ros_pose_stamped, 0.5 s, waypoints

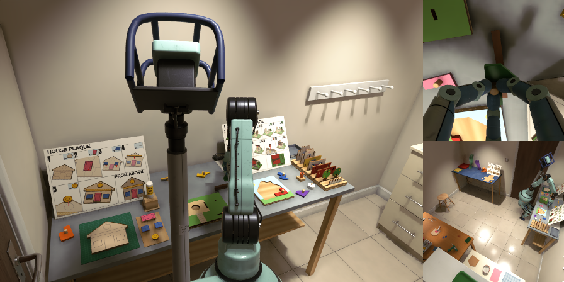R 408 -148 85, 0 1 -100, 85 -53 0, 8, tips 0 -11 146, 11 6 146, -10 6 146. Base. Camera -640 329 893, 83 -29 -47, -30 -95 6
pose: {position: {x: 0.4084, y: -0.1479, z: 0.0847}, orientation: {x: -0.873, y: -0.487, z: -0.003, w: 0.003}}
gripper: {position: 0.0080}
thumb: {thumb_x: 0.0000, thumb_y: -0.0113, thumb_z: 0.1459}
index: {index_x: 0.0113, index_y: 0.0065, index_z: 0.1458}
middle: {middle_x: -0.0102, middle_y: 0.0059, middle_z: 0.1460}
base: {forward: 0.0000, left: 0.0000, turn_left: 0.000}

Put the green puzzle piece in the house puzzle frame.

pose: {position: {x: 0.3507, y: -0.2714, z: 0.0772}, orientation: {x: -0.881, y: -0.473, z: 0.001, w: 0.003}}
gripper: {position: 0.0000}
thumb: {thumb_x: 0.0000, thumb_y: -0.0053, thumb_z: 0.1428}
index: {index_x: 0.0042, index_y: 0.0024, index_z: 0.1418}
middle: {middle_x: -0.0022, middle_y: 0.0018, middle_z: 0.1420}
base: {forward: 0.0003, left: 0.0000, turn_left: 0.000}
